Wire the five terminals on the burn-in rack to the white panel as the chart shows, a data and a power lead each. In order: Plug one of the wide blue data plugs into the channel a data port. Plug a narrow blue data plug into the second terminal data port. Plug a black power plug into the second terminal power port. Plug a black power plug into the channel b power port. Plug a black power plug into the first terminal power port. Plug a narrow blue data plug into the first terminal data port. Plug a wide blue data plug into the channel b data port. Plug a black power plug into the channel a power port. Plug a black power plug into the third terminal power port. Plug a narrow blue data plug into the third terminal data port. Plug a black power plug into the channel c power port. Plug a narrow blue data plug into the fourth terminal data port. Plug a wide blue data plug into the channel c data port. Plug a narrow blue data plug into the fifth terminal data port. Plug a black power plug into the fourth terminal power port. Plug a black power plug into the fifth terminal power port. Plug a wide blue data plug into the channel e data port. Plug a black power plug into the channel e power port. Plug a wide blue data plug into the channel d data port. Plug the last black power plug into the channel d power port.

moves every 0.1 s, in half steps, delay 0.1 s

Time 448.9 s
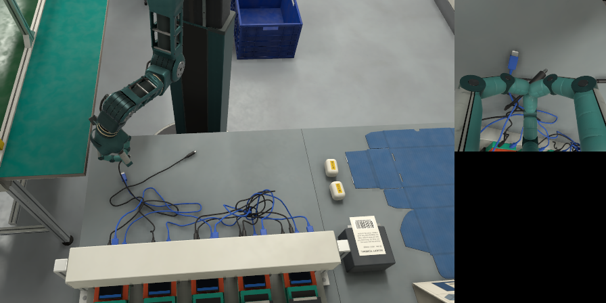C559 R429749393517598497597484517002t500490637i506503634m491505637e461709455

R497486481480528487500
R496486483482530487500
R498486484482530487500
R499486482482530485500
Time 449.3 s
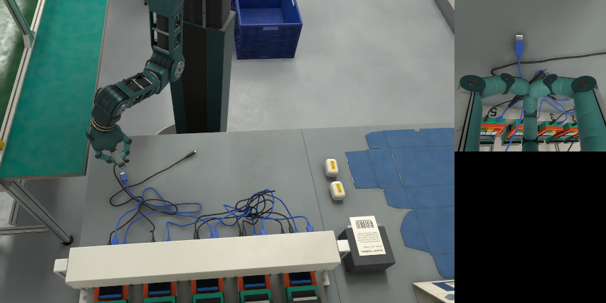C559 R428746388524594476597475496002t500490637i506503634m491505637e461709456

R497486481482530485500
R497486479484530485500
R499488482484530484500
R497486481485530482500
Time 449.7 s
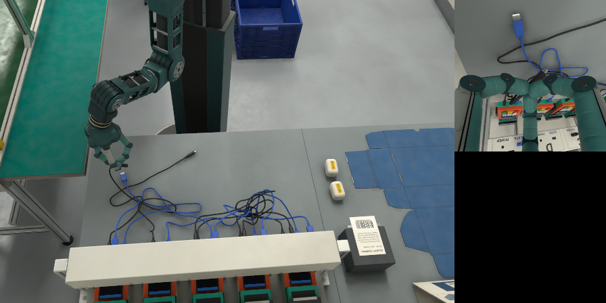C559 R428743383527587458590462479002t500490637i506503634m491505637e460709456

R497486481485530482500
R499486482487528482500
R499488482487530482500
R497486479487530482500
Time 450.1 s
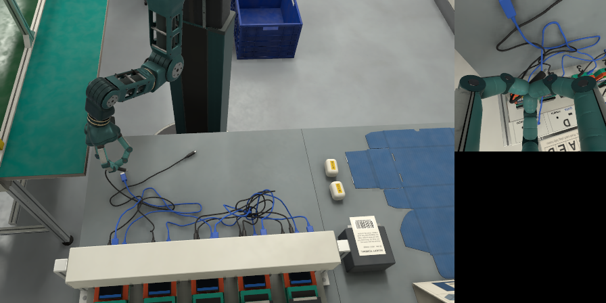C559 R427740378527578443578448465002t500490637i506503634m491505637e460709456

R499486480487530480500
R499486480489528480500
R497486479489528480500
R497486479489528478500
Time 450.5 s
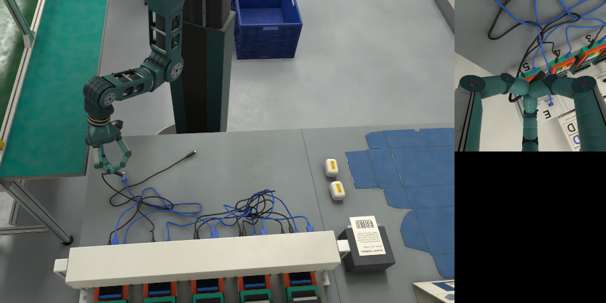C559 R427736373524568431560434455002t500490637i506503634m491505637e459709456

R499486480489528478500
R499486480491528478500
R499486478491528476500
R497484477491528476500
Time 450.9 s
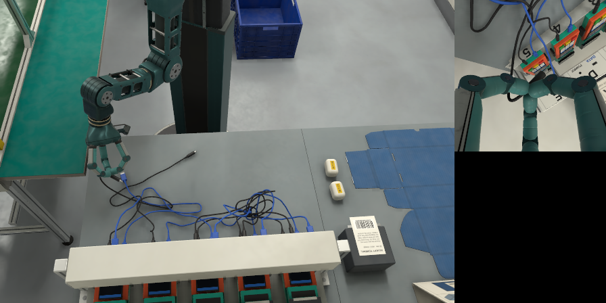C559 R426733369519559422538422450002t500490637i506503634m491505637e458709455

R497484477493528477500
R497484477494528475500
R500484476494528475500
R500482476496526475500
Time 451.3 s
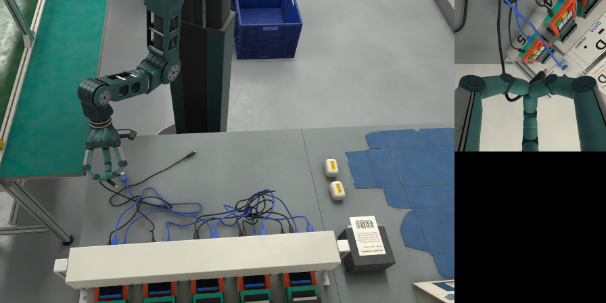C559 R426729363511552416512415449002t500490637i506503634m491505637e457709453

R500482474496526475500
R498482471498526473500
R498482471498526473500
R498480471498526473500i496498497m509495493
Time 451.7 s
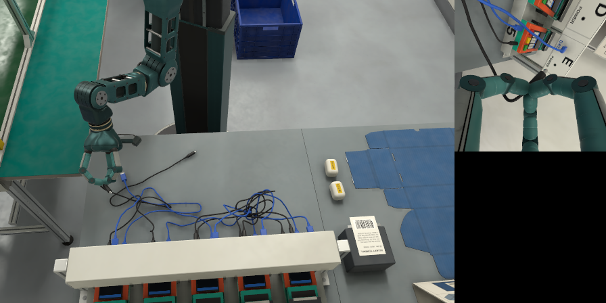C559 R425725357504549413485414451002t500490637i506503634m491505637e455708449

R498480469500524472500m508495494
R499482467502524470500t500507495i495497497m509495493
R497482465504524470500t500508495i495497496m510494492
R497484463506522471500t500509494i494496495m511493491
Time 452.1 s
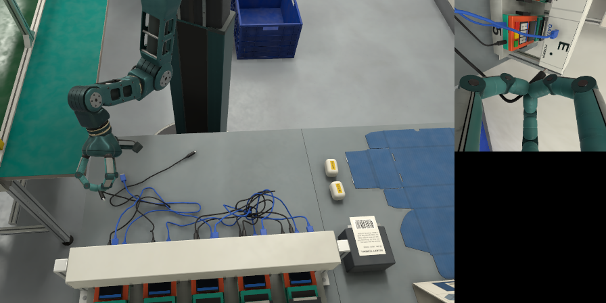C559 R425722350498550413459421455001t500490637i505503634m491505637e451706443

R498486461508522471500
R498492459512520472500
R498498461514518472500
R499508465518516472500
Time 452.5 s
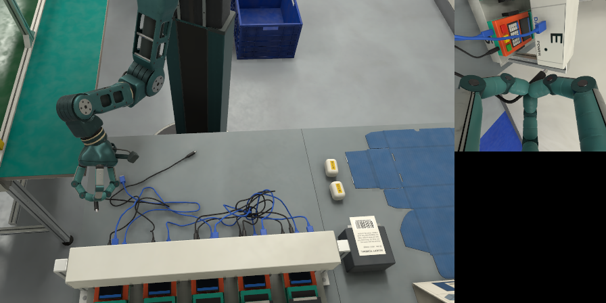C559 R424720342497558418436436457001t500490637i505503634m491505637e446702433

R500518470522514475500
R502522472524512475500t500508495i495497496m510494492
R502522472526512476500t500506496i496498498m508495494
R500520472525510479500
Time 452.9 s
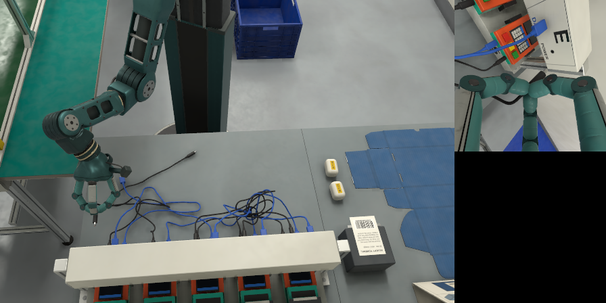C559 R424725336501571430422457455001t500490637i505503634m491505637e441696423

R502514476521508483500t500507495i496498497m509495493
R502508486514504490500t500507496m509495494
hold
hold
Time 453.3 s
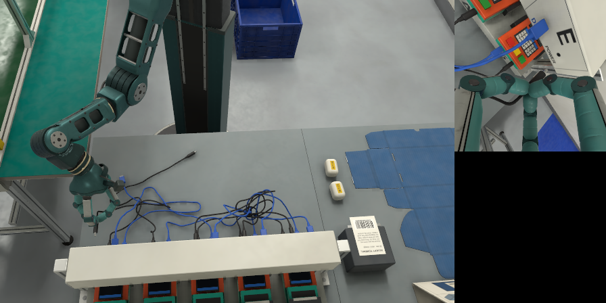C559 R425727333505578438417469454001t500490637i505503634m491505637e439691417

hold
R501504480m509495493
R501510464t500505497i498499499m506496495
R502508472m507496495
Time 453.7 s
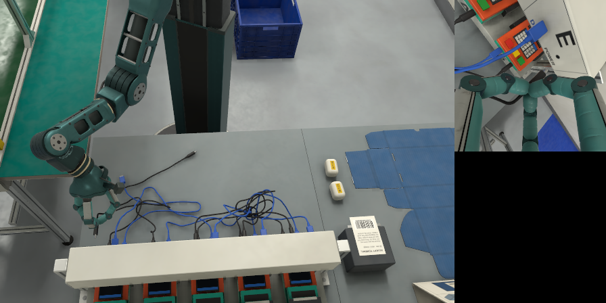C559 R425728329505578437417468454001t500490637i505503634m491505637e438689414

R501502490t500506496i497498498m508495494
Rt500507495i496497497m509495493
R500498502
hold
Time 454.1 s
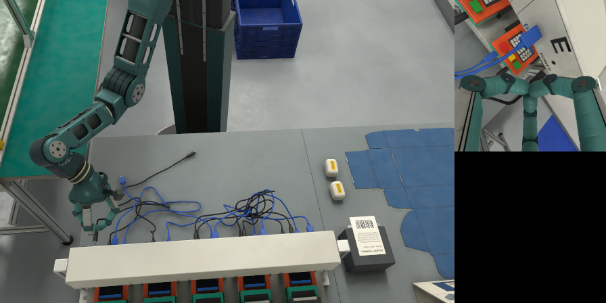C559 R425728328505578437417468454001t500490637i505503634m491505637e438688413

hold
R503496490
R509488481
R509490483
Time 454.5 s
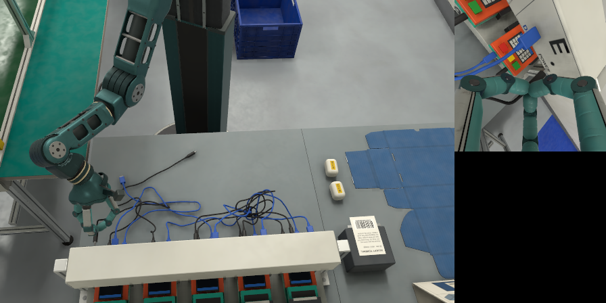C559 R426727326505578437417468454001t500490637i505503634m491505637e438687412

R501498490
R495506495
R495506495
R495506495
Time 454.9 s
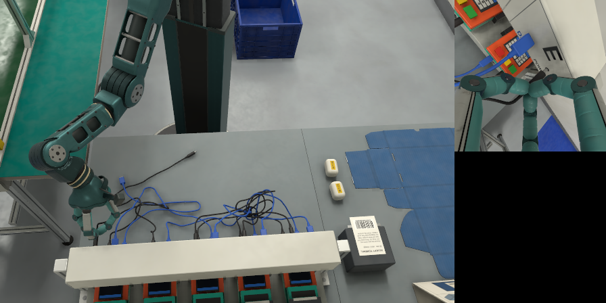C559 R426728324505578438417468454001t500490637i505503634m491505637e438686411

R497506495
R499504496
R501498494
R501496492
